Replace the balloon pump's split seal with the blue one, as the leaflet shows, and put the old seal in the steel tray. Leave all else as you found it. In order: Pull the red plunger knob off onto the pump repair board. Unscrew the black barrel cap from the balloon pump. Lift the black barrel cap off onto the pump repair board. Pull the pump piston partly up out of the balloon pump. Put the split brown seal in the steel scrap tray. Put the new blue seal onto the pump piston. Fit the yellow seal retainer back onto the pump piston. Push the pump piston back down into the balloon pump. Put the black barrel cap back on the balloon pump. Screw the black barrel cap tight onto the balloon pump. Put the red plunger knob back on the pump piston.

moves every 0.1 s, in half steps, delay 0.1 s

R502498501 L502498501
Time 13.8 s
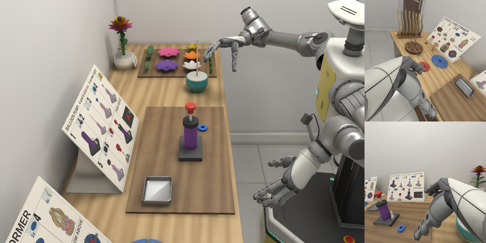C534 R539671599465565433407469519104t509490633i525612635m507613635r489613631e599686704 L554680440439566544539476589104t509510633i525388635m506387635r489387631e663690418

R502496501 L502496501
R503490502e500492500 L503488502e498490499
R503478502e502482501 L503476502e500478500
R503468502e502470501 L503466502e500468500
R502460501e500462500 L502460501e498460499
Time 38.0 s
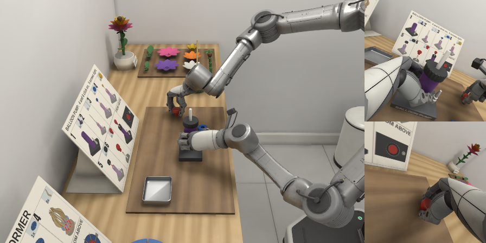C534 R493718580501600500429500570017t516533633i526566635m507566635r489547560e584635606 L505705525469550581594501535038t514478634i525424635m506421635r489422631e593685420

Rt500500501i499501500m500501500 Lt503466489
Rt500500499 Lt503466489
Rt500500499i500501500m500501500 Lt502466489
Rt500499499i500501500m500501500 Lt502466489
Rt499497500i500504500m500503500 Lt502466489
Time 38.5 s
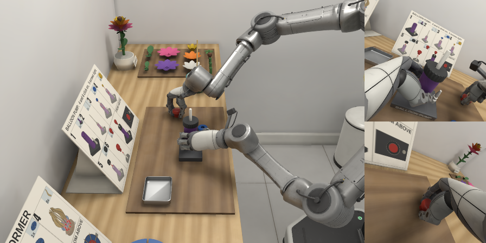C534 R493719580500600500429500570020t516532633i526568635m507567635r489547560e584637606 L505705525469550581594501535038t514478634i525424635m506421635r489422631e593685420

Rt499493501i500508500m500509500r500498503 Lt502466489
Rt498490501i500511500m500512500r500497507 Lt502466489
Rt498488500i500512500m500513500r500497507 Lt502466489
Ri500510500m500510500r500498507 Lt502466489
Rt499495500 Lt502466489
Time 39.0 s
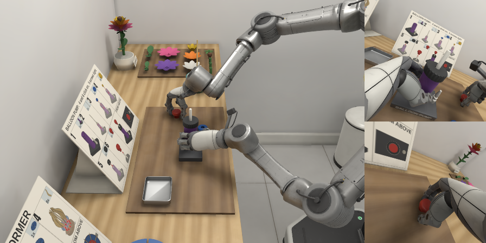C534 R493719580500600500429500570045t514520634i526581635m507581635r489544567e584637606 L505705525469550581594501535038t514478634i525424635m506421635r489422631e593685420

R503500499r500500503 Lt502466489
Rr500500502 Lt502466489
R503496499 Lt502466489
R500480500 Lt502466489
R500462500 Lt502466489
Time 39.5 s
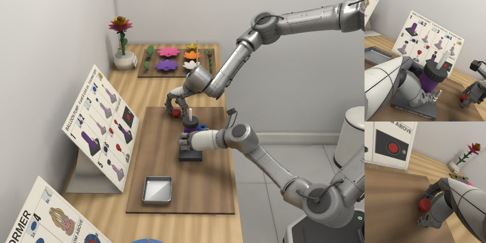C534 R493718580500600500429500570052t513517634i526585635m507585635r489543571e584637606 L505705525469550581594501535038t514478634i525424635m506421635r489422631e593685420

R501446498 Lt502466489
R500438500 Lt502466489
R501448498e497466508 Lt502466489
R503466499 Lt502466489
R501482498 Lt502466489
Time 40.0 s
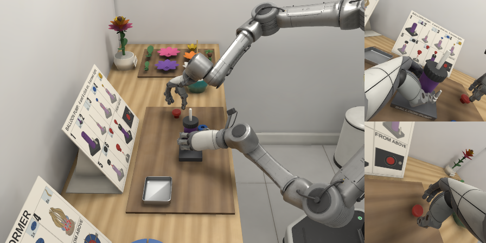C534 R493705580500600500429500570052t513517634i526585635m507585635r489543571e584629609 L505705525469550581594501535038t514478634i525424635m506421635r489422631e593685420

R502494501 Lt501466489
Lt501466489
Lt501466489
R501496498t500498500i500502500m500502500 Lt501466489m500512497
R504478486t499495500i500505500m500505500 L501510498t501466489
R508456472t499494500i500507500m500507500 L501512498t501466489
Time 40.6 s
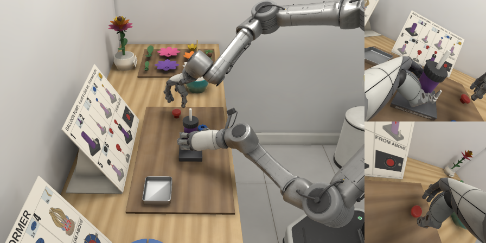C534 R493703579500600500429500570054t513516634i526586635m507586635r489543571e584627610 L505705525469550581594501535038t514478634i525424635m507421635r489422631e593685420

R511426453t499495500i500505500m500505500 Lt501466489
R513404438e483450482 Lt501466489
R518394426500502500500e480444476 Lt501466489
R519396417500506500500e473448460 Lt501466489
R522408405499516497500e465456435 Lt501466489
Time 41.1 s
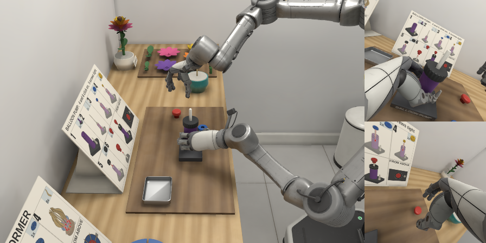C534 R497681564499600500430499571065t512510634i526591635m507592635r489543571e581617608 L506705525469550581594501535038t514478634i525424635m507421635r489422631e593685421

R525426393499528497500e459468411 Lt501466489
R525456388501540498500e459486389 Lt501466489
R526482391501550498500e461488374 Lt501466489
R526506396501552498500e473480367 Lt501466489
R523520408501548498500e482470371 Lt501466489
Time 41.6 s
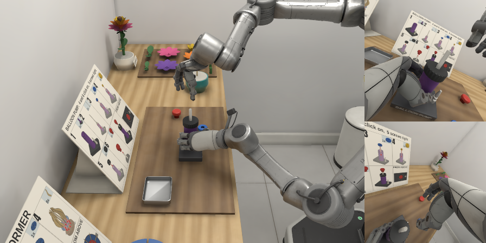C534 R503668536499600500458500591065t512510634i526591635m507592635r489543571e572609585 L505705525469550581594501535038t514478634i525425635m507421635r489422631e593686420

R515542439501532498500e491488405 Lt501466489
R508562472500516500500e498522447 Lt501466489
R504568493e498540473 Lt501466489
R502560501e500540486 Lt501466489
R502548501500500500500 Lt501466489
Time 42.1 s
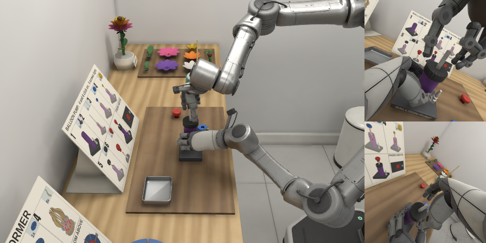C534 R505682525500600500478500597065t512510634i526591635m507592635r489543571e569610564 L505705525469550581594501535038t514478634i525425635m507421635r489422631e593685421

R503536499t500502500i500498500m500498500 Lt501466489
R502518501t501505500i500494500m500495500 Lt501466489
Rt501509500i500491500m500492500 Lt501466489
R501500503t502510500i500489500m500490500 Lt501466489
R502500501t502510500i500494500m500490500 Lt501466489
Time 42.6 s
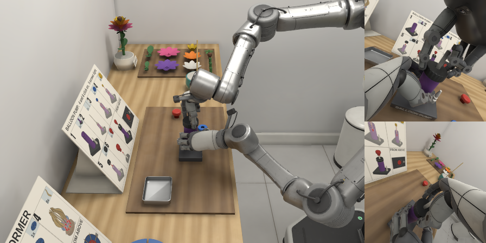C534 R505688524500600500478500597054t513516634i526585635m507586635r489543571e569615563 L505705525469550581594501535038t514478634i525424635m507421635r489422631e593685421

Rt500508499i500498500m500498499r500500499 Lt501466489
Rt501522496i499492499m500492498r500500497 Lt501466489
Rt503535491i498486497m500486495 Lt500466489
Rt503534491i498485497m500485496r500500497 Lt500466489i498519494
Rt503536490i498481496m499480495r500500497 Lt500466489
Rt503536490r500500497 Lt500466489
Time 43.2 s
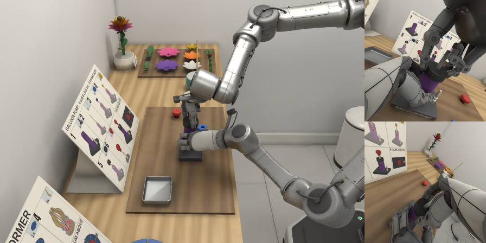C534 R505689524500600500478500597049t513519634i526582635m507584635r489543568e569615563 L505705525469550581594500535038t514478634i525424635m507421635r489422631e593686421

Rt503536490i498481496r500500497 Lt500466489
Rt503537489r500501497 Lt500466489
Rt503536489i498482496m500482494r500501497 Lt500466489
Rt503535490m500482495r500501497 Lt500466489
R501500503t503535491i498483497m500483495 Lt500466489
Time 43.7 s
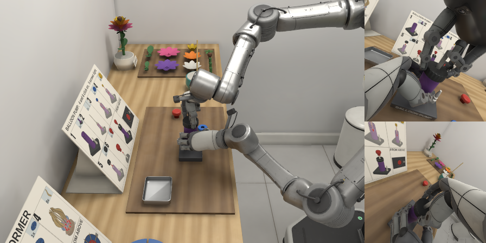C534 R505688524500600500477500597048t513518634i526582635m506583635r489544563e569615563 L505705525469550581594500535038t514478634i525425635m507421635r489422631e593685421

Rt503535491r500501498 Lt500466489
Rt503534491 Lt500466489
Rt503533491i498484496m500484495r500502499 Lt500466489
Rt502532492i498485497 Lt500466489
Rt502532492 Lt500466489
R501500503500494500500t502532492m499485496 Lt500466489
R501500503500486500500t502532492i499485497 Lt500466489
R501500503500476500500t502532492m500485496 Lt500466489
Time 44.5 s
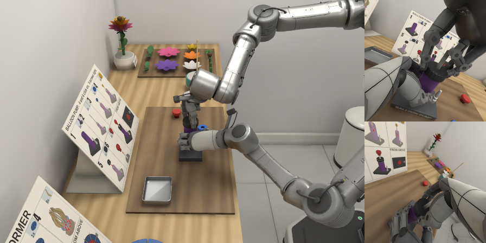C534 R505689524500600500476500597049t513518634i525581635m507583635r489547560e569615563 L505705525469550581594500535038t514478634i525425635m507421635r489422631e593685421

R501500503500468500500t502532492 Lt500466489
R502500504500456500500t502533492 Lt500466489
R501500503500442500500t502533492e503482552 Lt500466489
R501500503498424499500t502533492 Lt500466489
R501500503497404501500t502532492e513472588 Lt500466489
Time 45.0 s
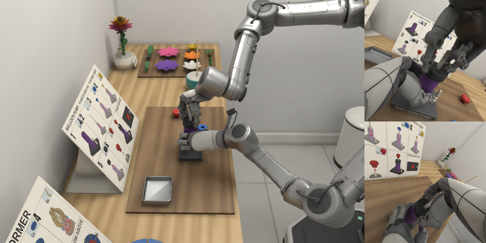C534 R505688524500600501445499583049t513518634i526581635m507583635r489547560e570612572 L505705525469550581594500535038t514478634i525425635m507421635r489422631e593685421

R501500503497390501500t502532492 Lt500466489
R502500504498386499500t502533492i498486497e525480596 Lt500466489
R502500504498386499500t502533492 Lt500466489
R502500504497386501500t502533492e526478571 Lt500466489
R502500504497398501500t502533492 Lt500466489
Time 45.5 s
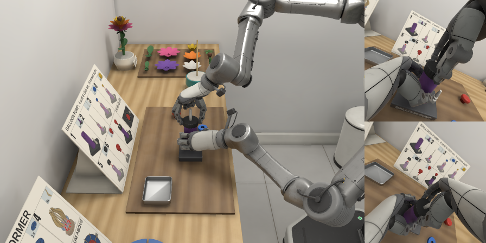C534 R506688524501600501400501501049t513517634i526581635m507583635r489547560e575605595 L505705525469550581594500535038t514478634i525425635m507421635r489422631e593685421

R501500503497418501500t502533492 Lt500466489
R501502503498434499500t502533491i498485497 Lt500466489
R502502504498438499500t502534491m499484495e491422450 Lt500466489
R500500504498448499500t502534491e488418429 Lt500466489
R495500504499464502500t503535490i498483496m499482495 Lt500466489
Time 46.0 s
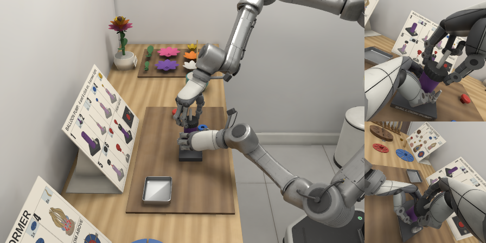C534 R506688524500600500428500431048t513518634i526582635m507583635r489547560e577592596 L505705525469550581594501535038t514478634i525425635m507421635r489422631e593685421

R498500503501470503500t503536490e497528508 Lt500466489
R500500504502470501500t503537490 Lt500466489
R498500503501470498500t503537490 Lt500466489
R498500503500470500500t503536490 Lt500466489
R498500503500468500500t503536490m500483495 Lt500466489
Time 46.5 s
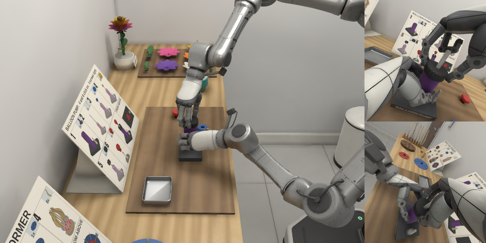C534 R506688524500600500452500412048t513518634i526581635m506583635r489547560e576597597 L505705525469550581594501535038t514477634i525424635m507421635r489422631e593685421

R498500503500456500500t502536490i498483497 Lt500466489
R498500503500428500500t502536490e486578463 Lt499466489
R498500503500408500500t502535490 Lt499466489
R496500502500404500500t502534491 Lt499466489m499513496
R497500501501418498500t502534491 Lt499466489
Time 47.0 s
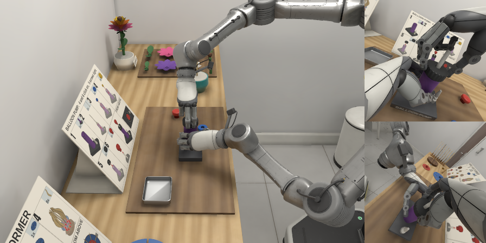C534 R506688525499600500505500400048t513518634i526582635m507584635r489547560e574615592 L505705525469550581593501535038t514477634i525424635m507421635r489422631e593685421

R500500500501454498500t502533491 Lt499466489
R502500501501484498500t502533491e498520461 Lt499466489
Rt501524495i498487498m500487497 Lt499466489
Rt500507499i500496499m500496499 Lt499466489
R500500500t500499500i501500500m501500500 Lt499466489
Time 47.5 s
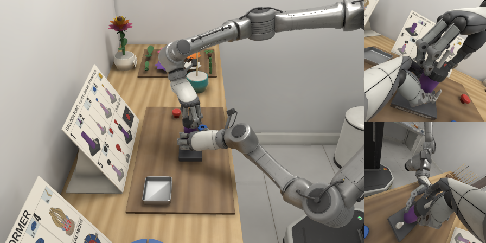C534 R506688525501600499542499409049t513519634i526582636m507584635r489547560e571621576 L505705525469550581594501535038t514477634i525424635m507421635r489422631e593686421

R500500500502502501500i500501500m500501500 Lt499466489
R502500501502508501500t500499500 Lt499466489
R501500503500530500500i499501500m499501500 Lt499466489
R499500502500556500500t500497500i500503500m499503500 Lt499466489
R501498503501582503500t499493500i499507500m500506500r500499503 Lt499466489
